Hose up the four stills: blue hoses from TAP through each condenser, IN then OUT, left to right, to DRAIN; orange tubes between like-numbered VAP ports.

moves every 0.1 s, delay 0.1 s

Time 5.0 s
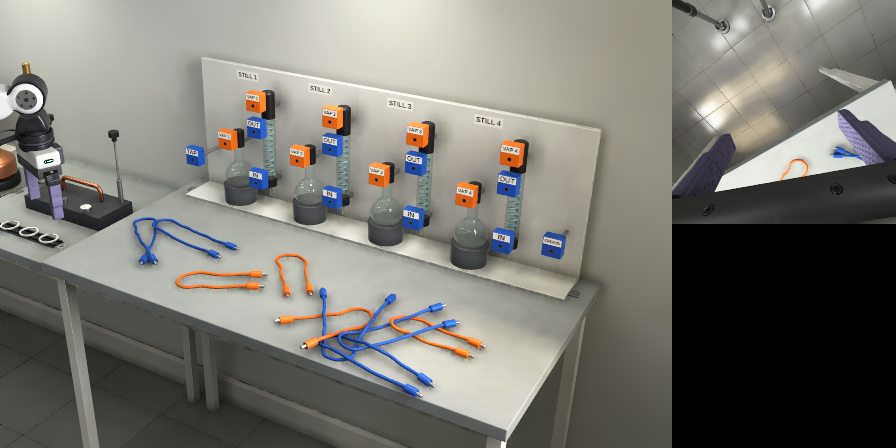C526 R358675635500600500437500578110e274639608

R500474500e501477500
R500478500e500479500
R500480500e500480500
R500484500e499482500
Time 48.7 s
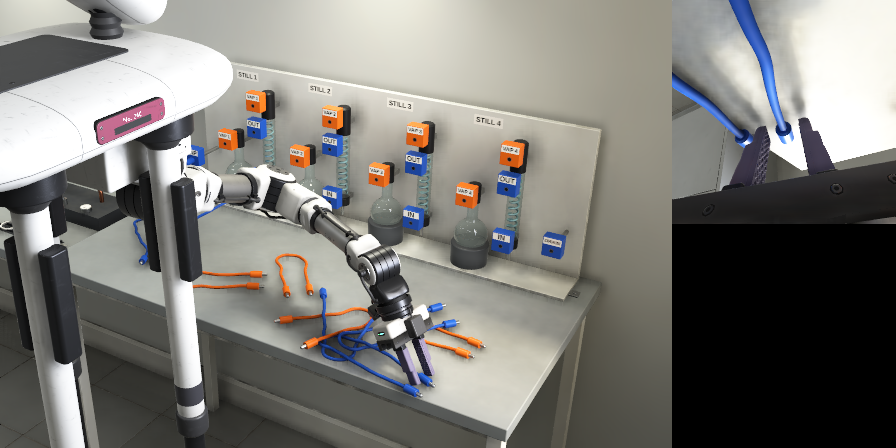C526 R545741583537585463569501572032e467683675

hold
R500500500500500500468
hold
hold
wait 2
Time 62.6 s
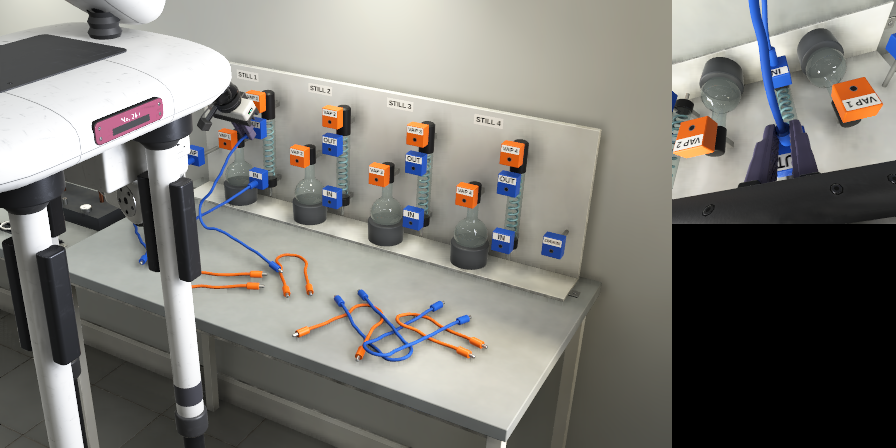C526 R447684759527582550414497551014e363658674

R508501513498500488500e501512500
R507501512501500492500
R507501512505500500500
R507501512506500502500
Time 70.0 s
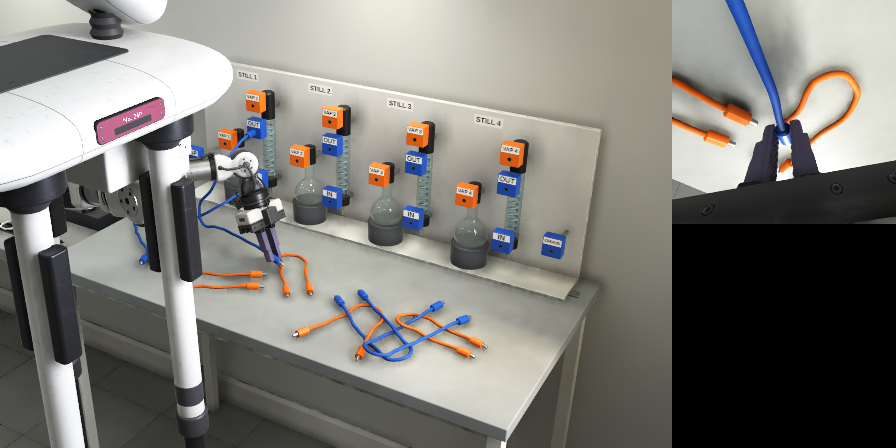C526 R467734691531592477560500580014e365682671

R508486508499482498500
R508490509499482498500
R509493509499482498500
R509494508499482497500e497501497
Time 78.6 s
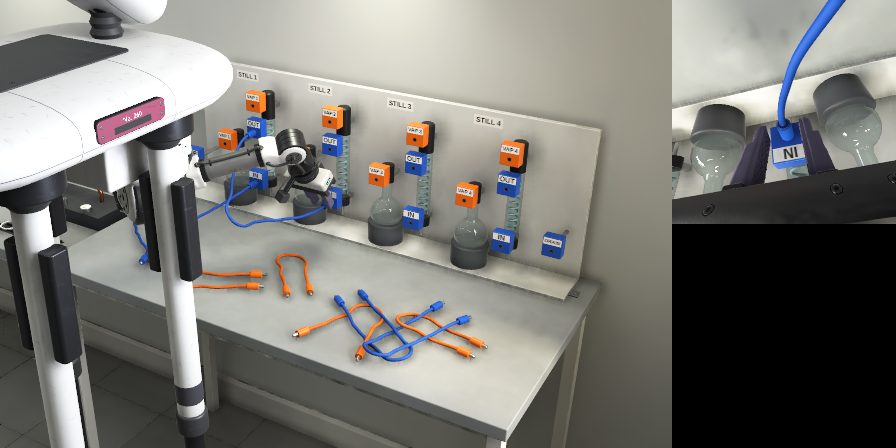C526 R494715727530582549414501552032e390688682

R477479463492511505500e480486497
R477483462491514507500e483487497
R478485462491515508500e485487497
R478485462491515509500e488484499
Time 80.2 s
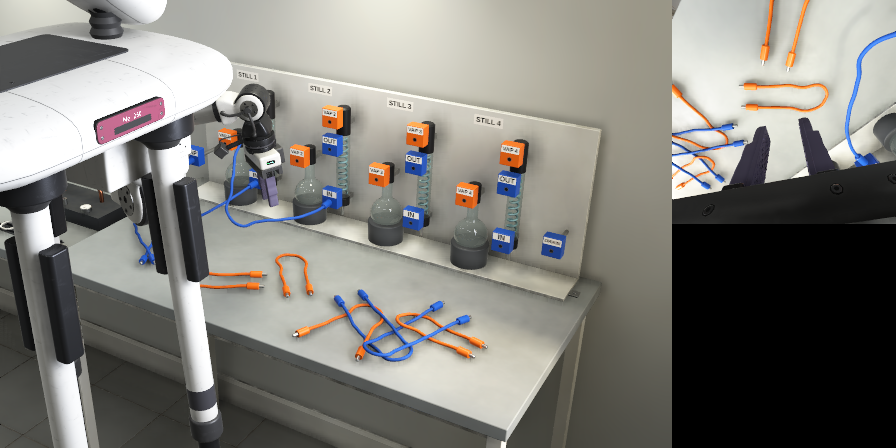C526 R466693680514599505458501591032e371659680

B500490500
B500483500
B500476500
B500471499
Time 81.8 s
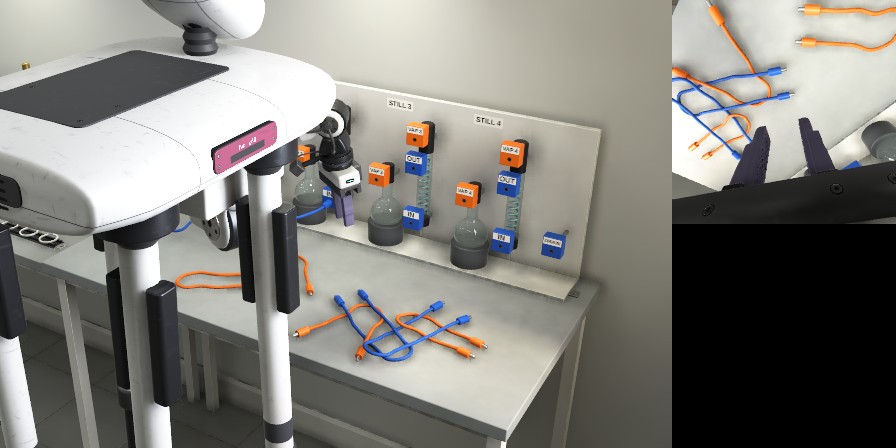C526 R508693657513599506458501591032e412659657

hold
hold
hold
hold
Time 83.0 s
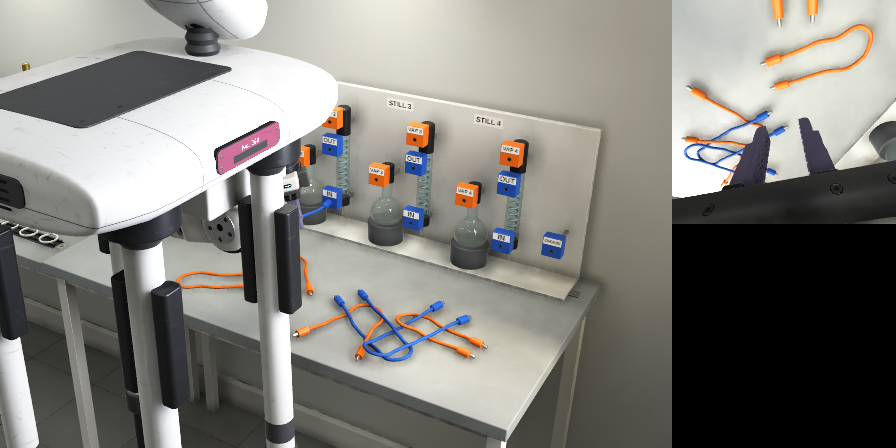C526 R480701667523597501495500600032e391673633

R452514518500519496500
R452513518500519497500e485498473
R452513519499519497500e485485479
R451513519499519497500e490491484
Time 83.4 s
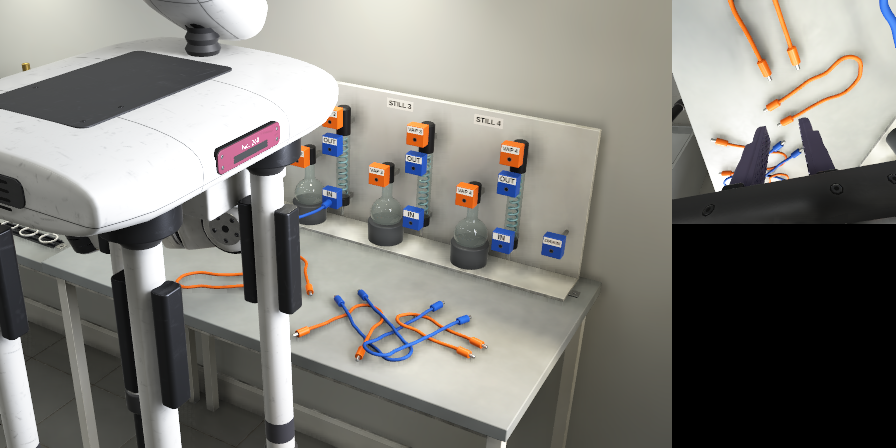C526 R459707675528596493523500597032e383678618

R452513519499519497500e495497491
R452513518499519497500e495487496
R452513519498519497500e497484502
R452513519498519497500e499482506
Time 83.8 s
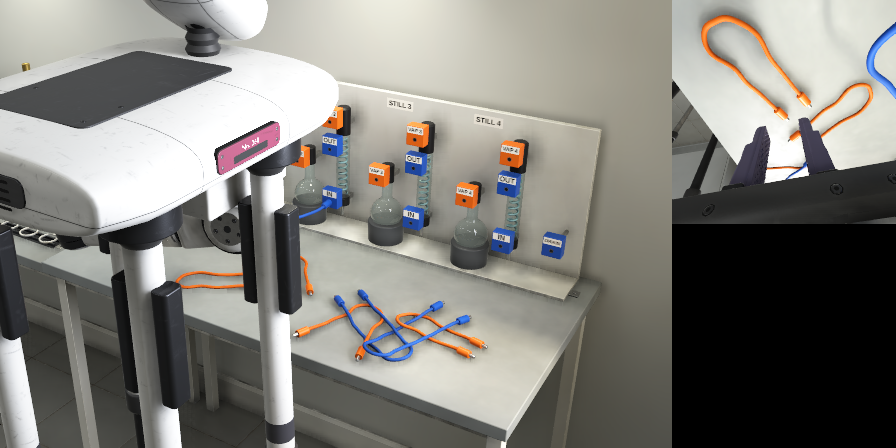C526 R437713683530594483549500587032e380674614

R453513519498519497500e501480511
R452513519498519497500e503478514
R452513519498519498500e507481520
R452513519498519498500e511487524
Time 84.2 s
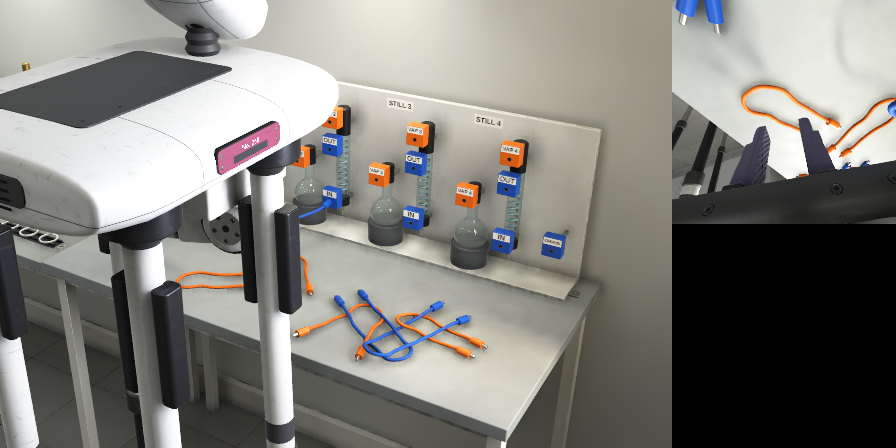C526 R416718691528592472571500570032e380666618

R452514519497519498500e515486527
R455515518497518498500e519491532
R467518513498513499500e517502525
R481522508499508500500e513509516
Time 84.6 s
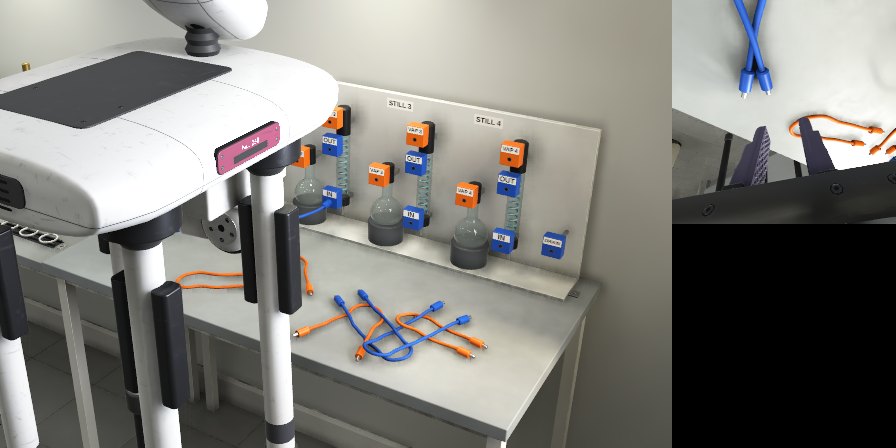C526 R396724699523590462587499549032e387660631

R492516503
R498506501
hold
hold
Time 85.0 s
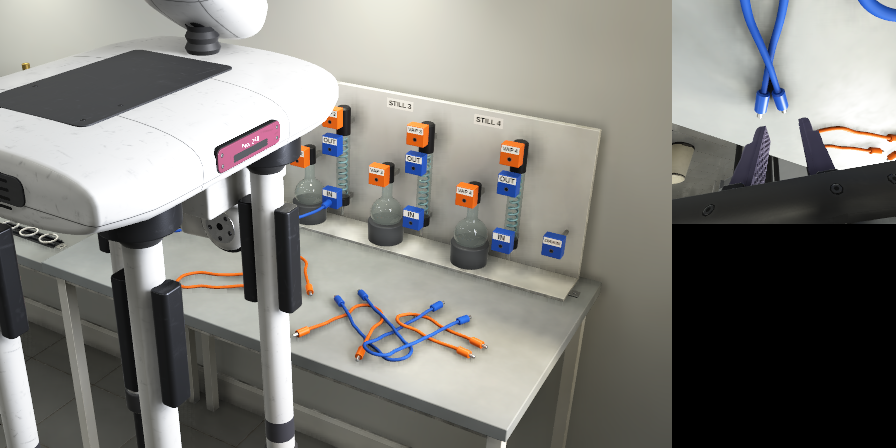C526 R392730700521589460589500545032e390663635

R502504498505500503487
R503507495510501505500
R503509492513501506500
R504511491515500507500
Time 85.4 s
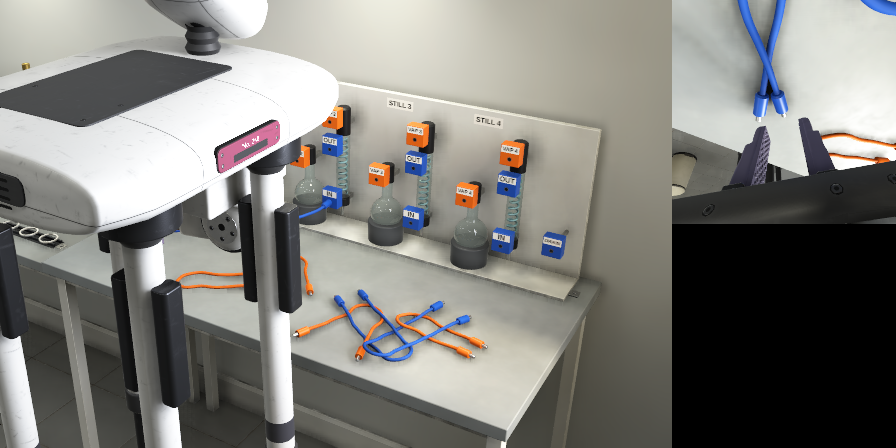C526 R393732698515594469590500544032e386663630

R505514491515500507500e481499463
R505515491514501507500
R503515494510501504500
R502515497505500502500
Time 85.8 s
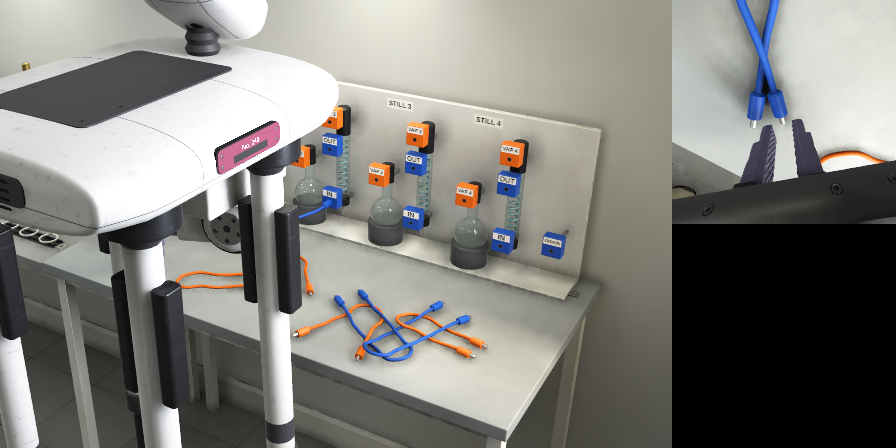C526 R395738695505599489590501544019e378663615

R501514499
R500510500
R499505500
hold
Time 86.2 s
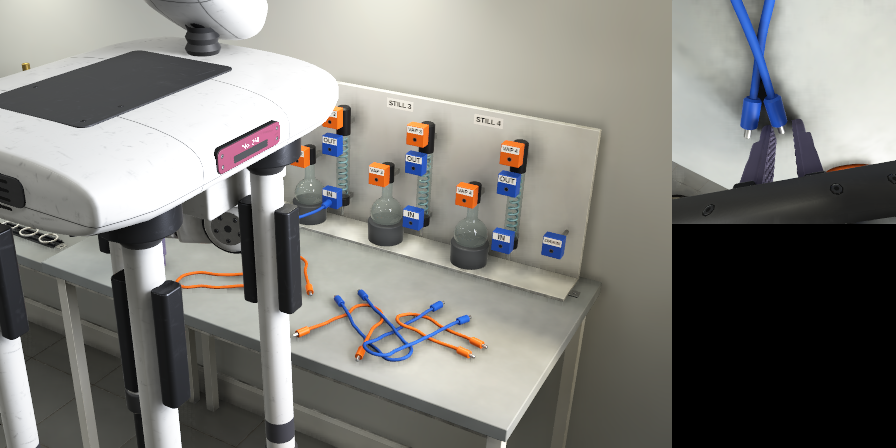C526 R395743694504600492590500544019e378666612

hold
R500501500500500500481
hold
hold
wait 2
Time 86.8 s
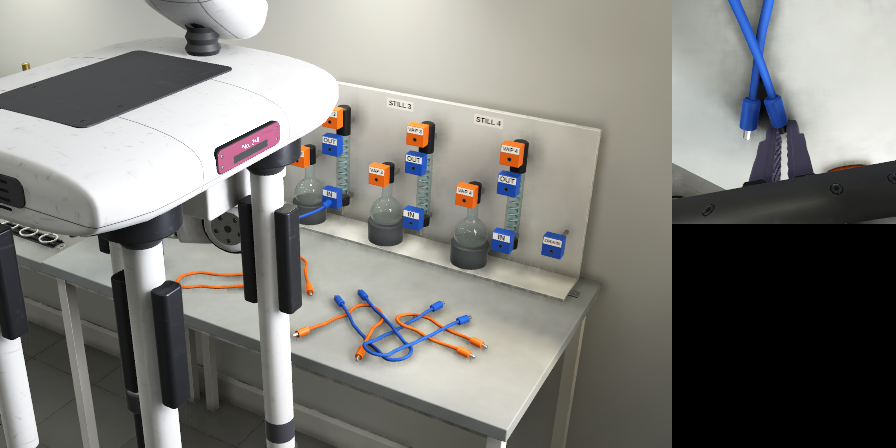C526 R396743694504600492590500544006e378666612

hold
hold
hold
R500491500
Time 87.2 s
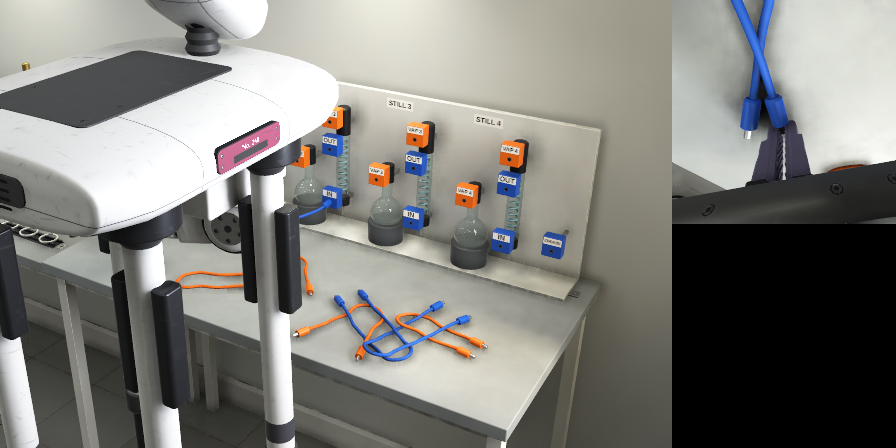C526 R395743694504600492590500544005e378666612

R499481500
R495473500500502500500
R490472499500506500500e497482497
R478480499500511500500
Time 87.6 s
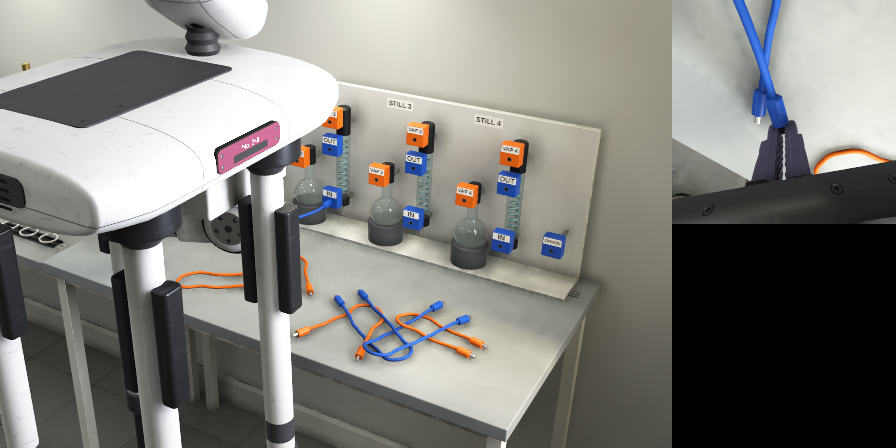C526 R394734694503600492591500542005e377663612

R467490499500516500500
R462497498500518500500
R463501498500518500500
R470508498500515500500
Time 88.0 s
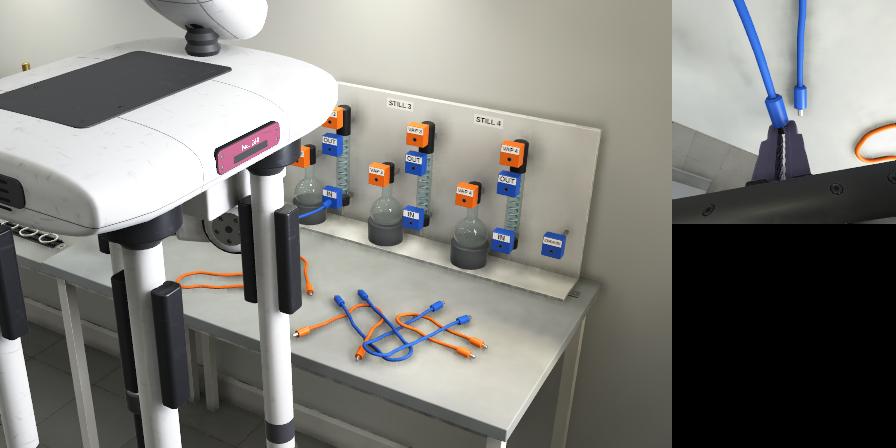C526 R380730693501600491598500519005e376659610

R481512499500510500500e500502498
R491509500
hold
hold
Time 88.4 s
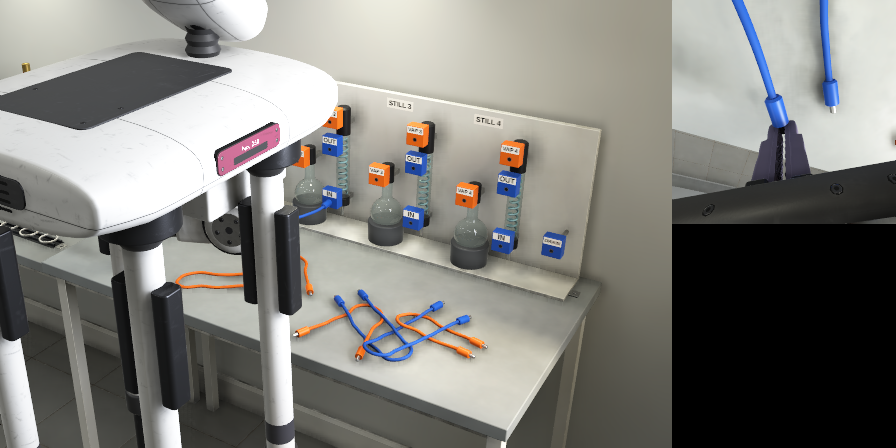C526 R373734693500600491600500507005e376660609

hold
R500504500501498500500
R500508500501495500500
R500510499500494500500
R500510500500495500500
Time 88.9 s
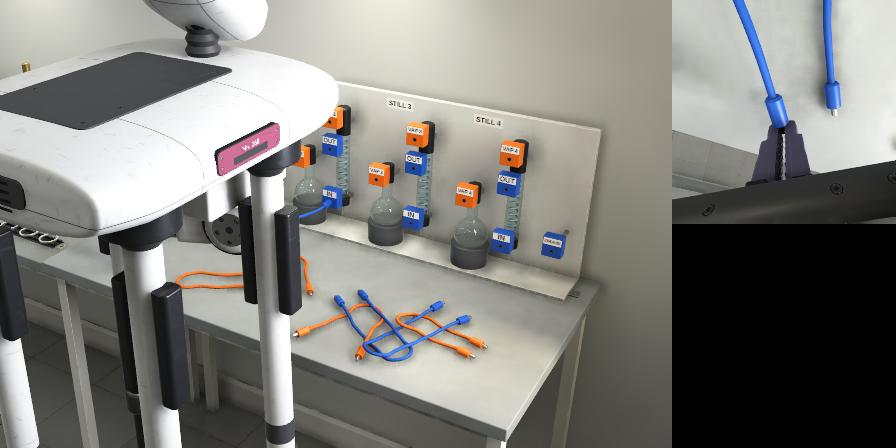C526 R373735693501600492599500511005e376661609

R500506500500497500500
R500502500
hold
hold
R500500500500500500527
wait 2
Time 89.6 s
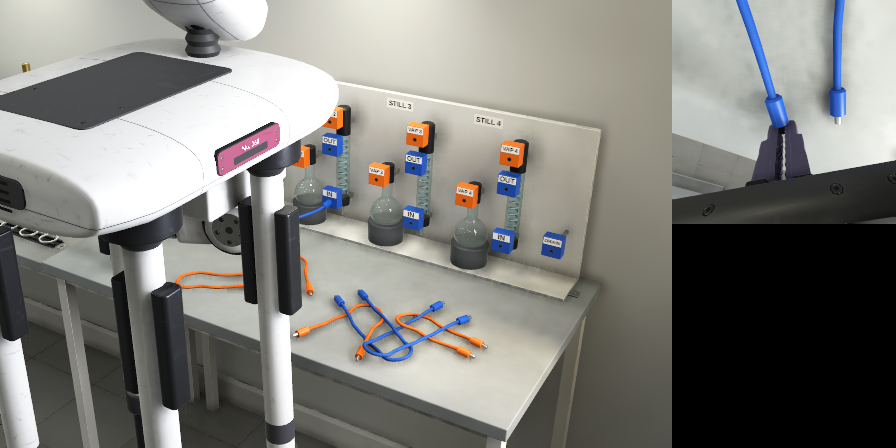C526 R373738693501600492599500515005e376663609

hold
hold
hold
hold
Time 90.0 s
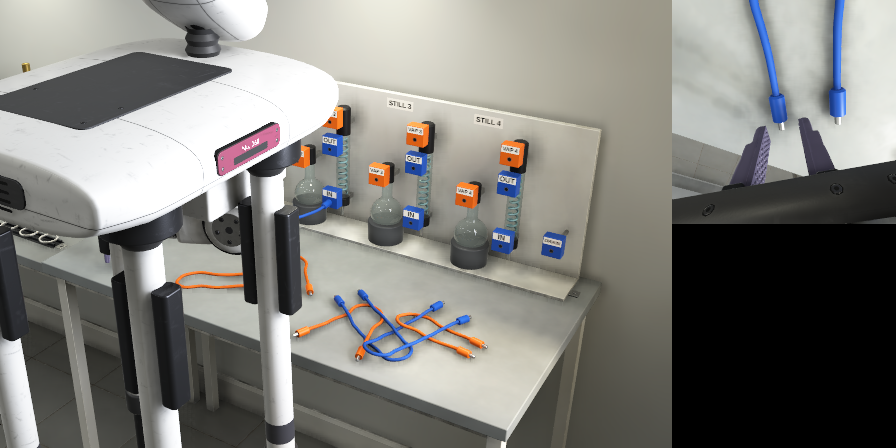C526 R373738693501600492599500515032e376663609

hold
R501495500498499500500
R502486500494497499500
R506481501490496498500
R513482503486495498500
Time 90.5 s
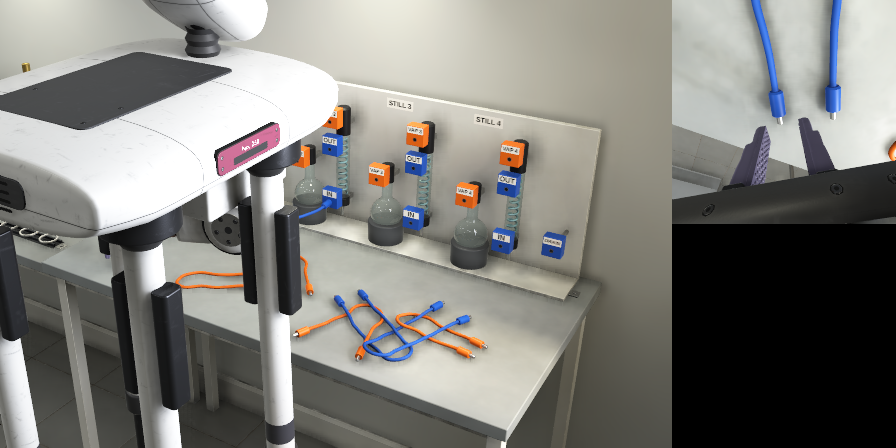C526 R373734693503599486598500518032e377662611

R520485507484495497500
R525489511484494497500e523496543
R525492511486494497500
R521494509488496497500
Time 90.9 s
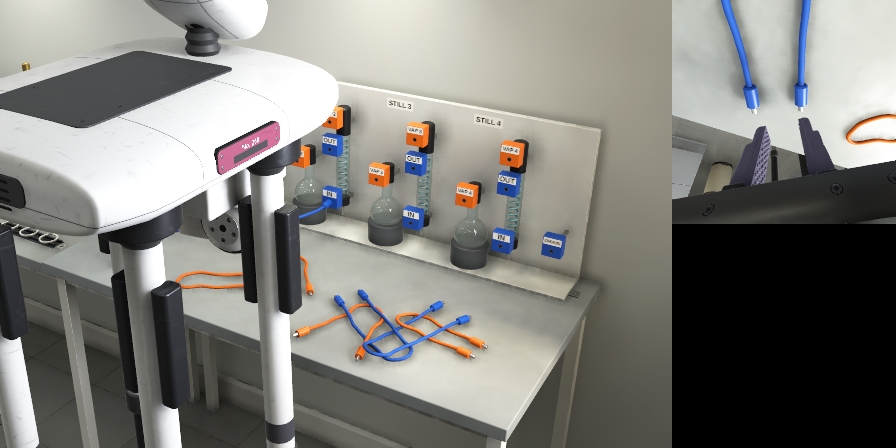C526 R383728696509593464597500526032e384659627

R514497506492497497500
R507499503496499499500
hold
hold
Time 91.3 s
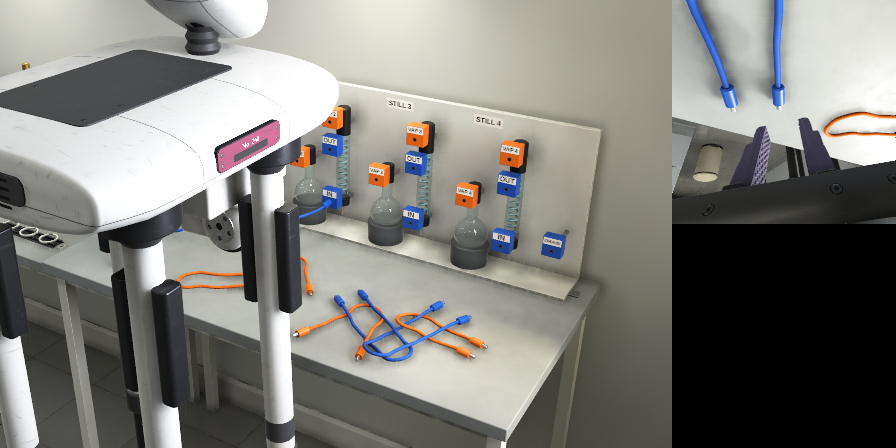C526 R388727699513589456596500529032e391660636

hold
hold
hold
R499500500
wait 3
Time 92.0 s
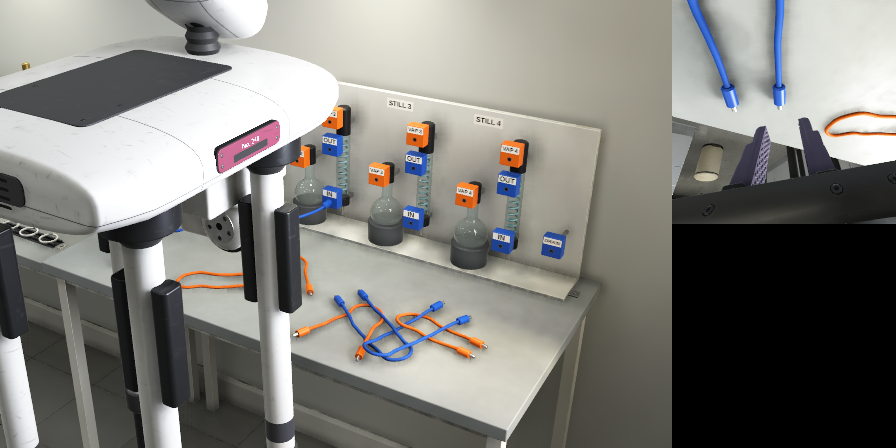C526 R387727698513589456596500529032e391660636

R500510500501500500500
R500521501502501500500
R499526501
R499525500501501500500
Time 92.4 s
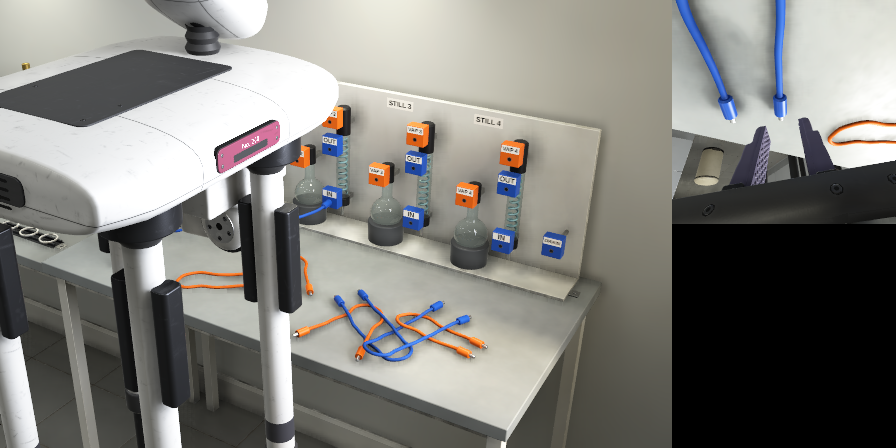C526 R387733699513589457596500528032e391663636

R500521500
R500515500e502504502
hold
R500502500
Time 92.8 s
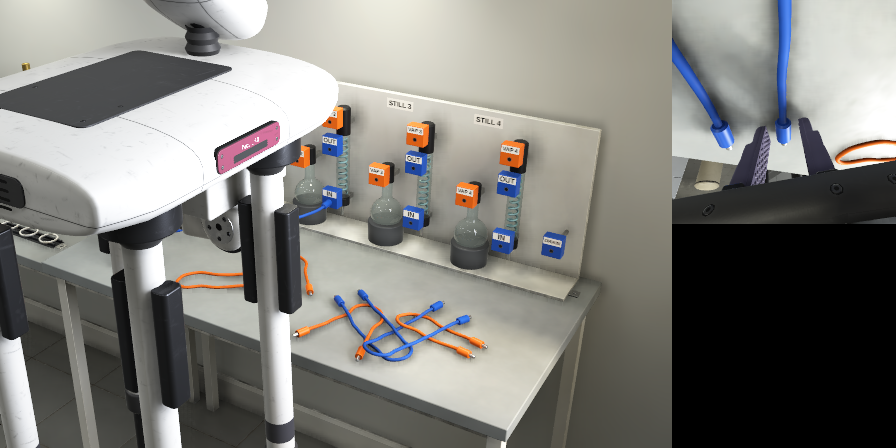C526 R387741699513590457596500528032e392667637

hold
R500500500500500501468
hold
R500500500500500500500
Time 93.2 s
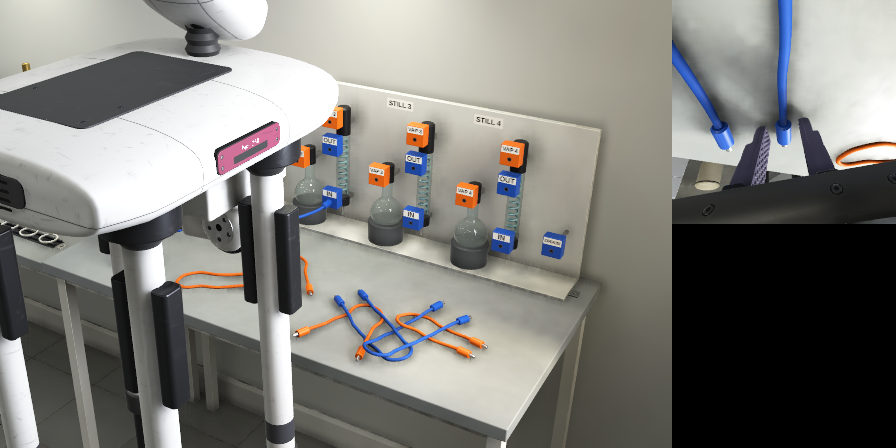C526 R387741699512590457596500528032e392667637

hold
hold
hold
hold
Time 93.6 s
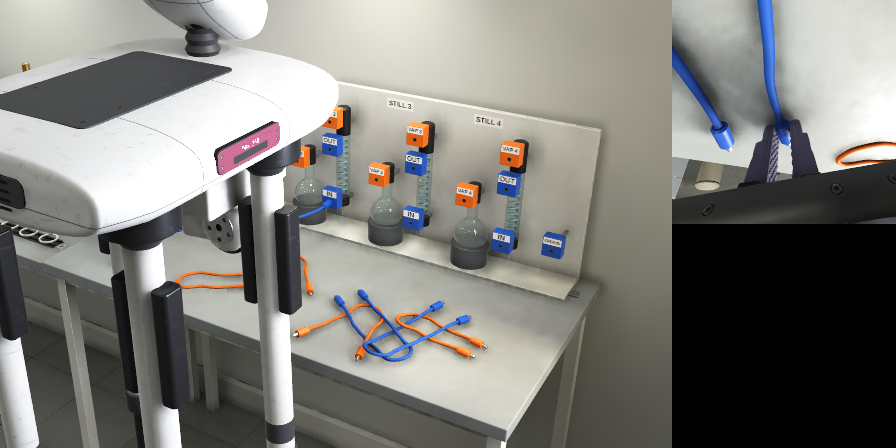C526 R387741699512590457596500528014e392667637

hold
R500500500500500500507
hold
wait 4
R500501500
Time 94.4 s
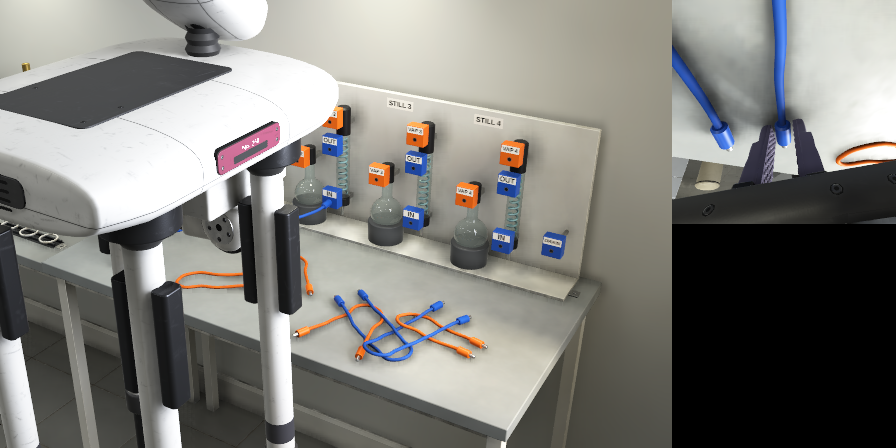C526 R387741699512590457596500528021e392667637

R500502500
R500502500500500500479
hold
hold
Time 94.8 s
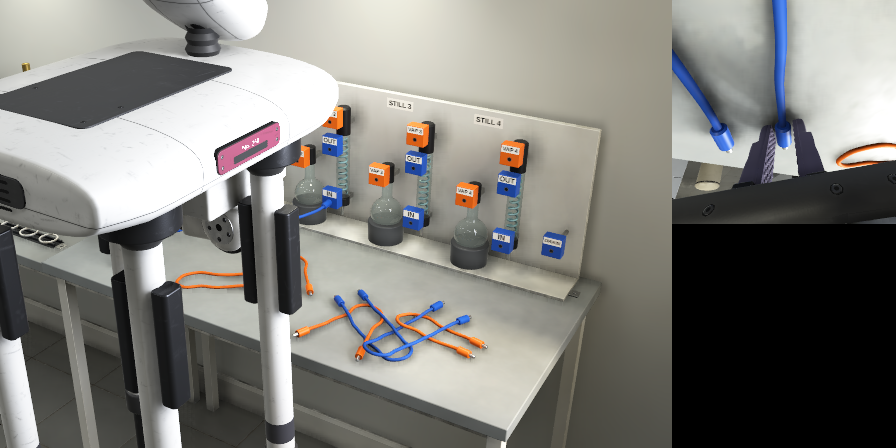C526 R387742699512590457596500528021e392667637

hold
hold
hold
hold
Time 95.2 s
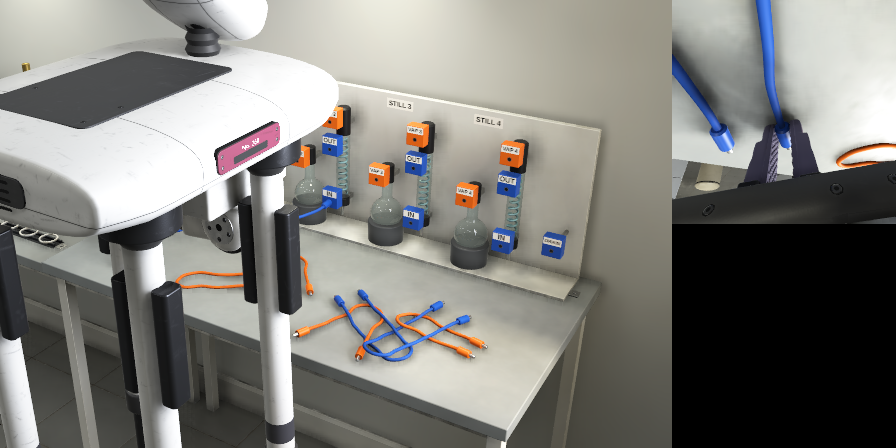C526 R387742699512590458596500528014e392667637

hold
R501485499500499500500
R504469498501498500500
R509456495502494500500
R515452492502489501500e483475479
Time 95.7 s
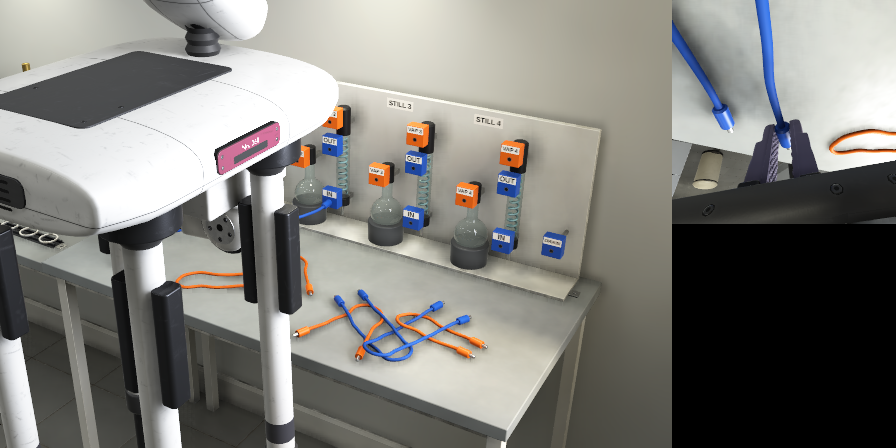C526 R388733698513590459595500530014e390664635

R521453489503485501500e482474476
R526456487503482501500e482478472
R527458486503481502500e485480473
R527459486503481502500e487481473
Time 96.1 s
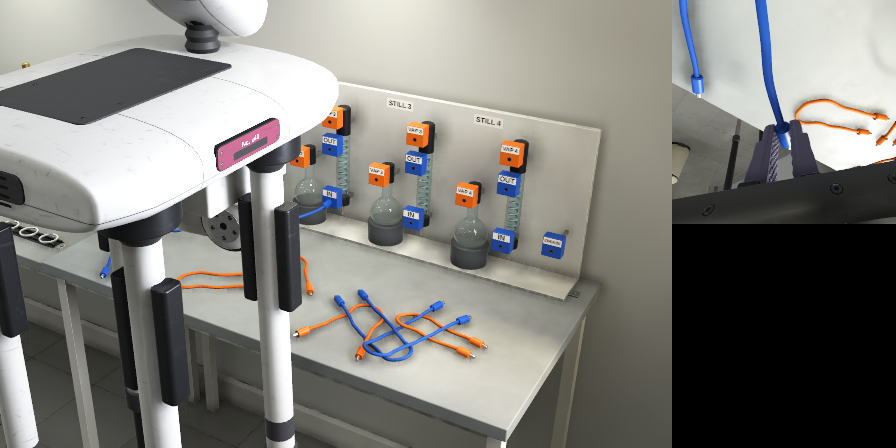C526 R398713693519592467586500551014e383654624

R527458486504481502500e489480475
R527458486503481502500e491479475
R527459486503481502500e494477479
R528459487503481503500e496475479
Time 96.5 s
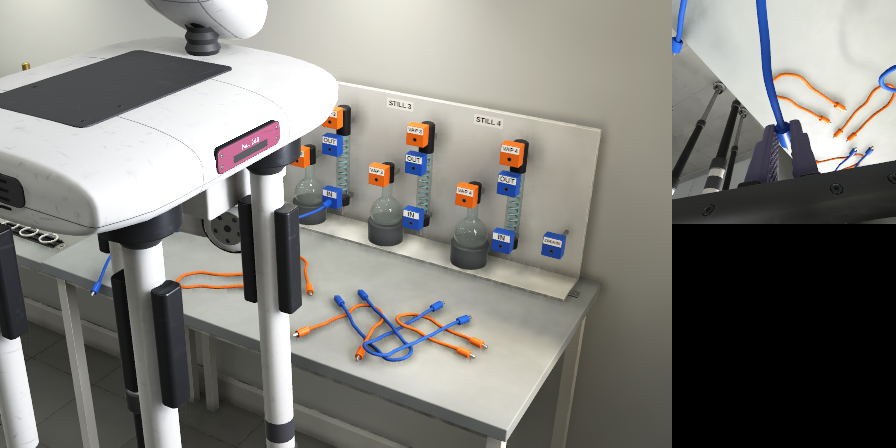C526 R410695687524595478568500573014e378645613

R528459486502481503500e499472482
R527459486502481503500e501471484
R526459487502481503500e503470485
R526459487502481504500e505469486
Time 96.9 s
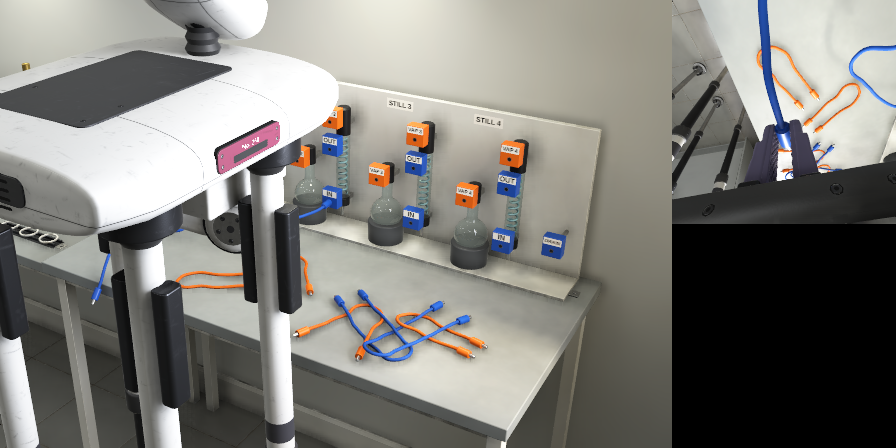C526 R422677681524596488545500589014e377633605

R528460487501481504500e508467488
R529462488501481503500e508476494
R530464491501481503500e504493505
R530467494500481503500e504498512
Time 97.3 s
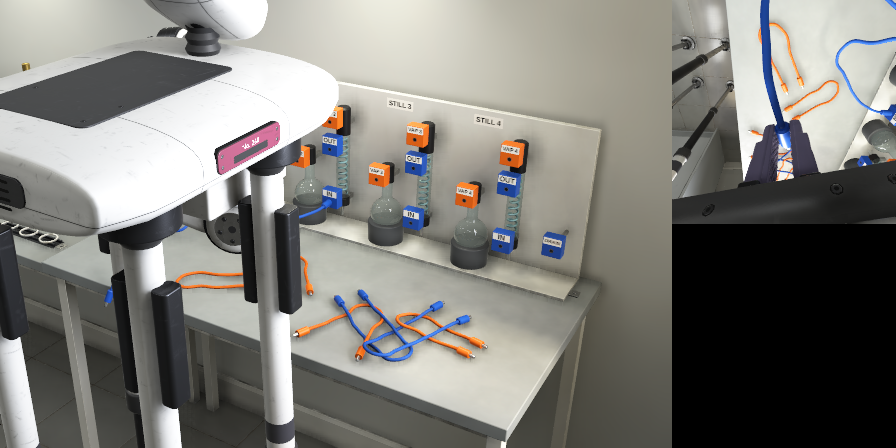C526 R434660676520598497517500598014e380620600

R532472497500481502500e507496518
R535475499500481502500e509495522
R537478501500481502500e512494526
R539482504500481501500e514495529
